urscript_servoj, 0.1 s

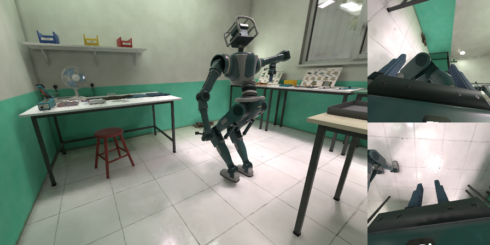R joints 66 130 -79 87 -74 83 -53, 95 -692 929, 1 1 -100, 19 -98 0, 30. L joints -10 46 -103 46 64 95 57, 78 343 545, 80 -57 -18, -8 -41 91, 110. Torso joints 317. Base. Camera -900 1254 1039, 78 -55 -29, -58 -82 -2
servoj([1.1458, 2.2666, -1.3830, 1.5271, -1.2857, 1.4401, -0.9228]) # right
rq_move(186) # right
servoj([-0.1726, 0.8040, -1.7911, 0.8038, 1.1137, 1.6661, 1.0023]) # left
rq_move(0) # left
set_torso([0.317])
set_base([0.000, 0.000, 0.0000])

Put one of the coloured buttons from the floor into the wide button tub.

servoj([-0.1724, 0.8050, -1.7913, 0.8055, 1.1134, 1.6653, 1.0011]) # left
set_base([-0.008, -0.027, -0.0033])
